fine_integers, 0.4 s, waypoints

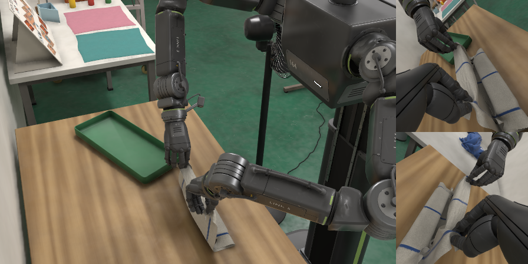R 462 -5 115, 1 2 -100, 18 98 2, 0, tips 14 28 103, 18 40 105, 5 39 106, -11 38 102, -23 40 91. L 463 160 112, 2 -1 -100, -17 99 -2, 0, tips 11 -30 103, 18 -39 104, 2 -39 106, -11 -38 102, -23 -40 92. Base. Camera 757 861 860, -30 -76 -58, -93 36 0
46232,-535,11453,2874,31188,339,0,1359,2815,10304,1799,3977,10472,539,3923,10581,-1061,3806,10231,-2279,4018,9130,46319,15963,11245,-2592,31162,-242,0,1134,-3016,10326,1826,-3869,10437,212,-3863,10582,-1059,-3780,10222,-2344,-4006,9215,0,0,0

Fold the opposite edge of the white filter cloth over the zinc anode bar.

40869,-584,10292,2866,31277,278,0,1548,4916,9437,1564,2443,9671,399,3044,10063,-1056,3875,10222,-2271,4015,9130,41025,16062,10118,-2571,31246,-261,0,1567,-5221,9399,1560,-2516,9769,403,-3132,10099,-1057,-3849,10220,-2325,-4043,9212,-16,12,-1
